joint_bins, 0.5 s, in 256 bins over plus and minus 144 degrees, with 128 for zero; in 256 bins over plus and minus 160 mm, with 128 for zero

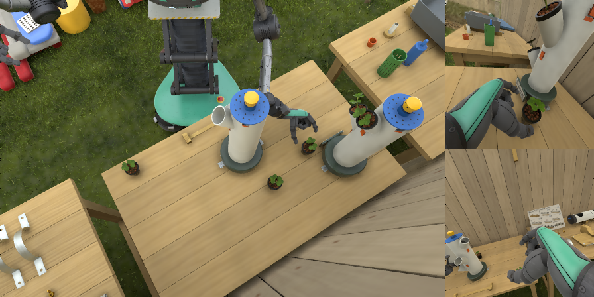R joints 32 59 29 99 102 -89 28, 446 -381 518, 12 78 -62, 98 0 19, 42, tips 15 8 125, 15 85 125, 6 44 74, -10 40 66, -22 39 60. L joints 16 22 -9 89 -35 -85 145, 531 463 88, 67 38 -64, 49 -87 0, 54, tips 15 0 124, 15 -94 125, 6 -44 74, -10 -40 66, -22 -39 60. Torso joints 246. Base. Camera 938 129 1138, -32 1 -95, 3 100 0

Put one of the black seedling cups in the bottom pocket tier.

128 128 128 128 128 128 128 110 128 128 128 128 128 128 128 128 128 128 128 128 128 128 128 134 127 126 116 128 133 131 105 128 121 128 128 135 128 128 128 128 128 128 128 128 128 128 129 128 128 128
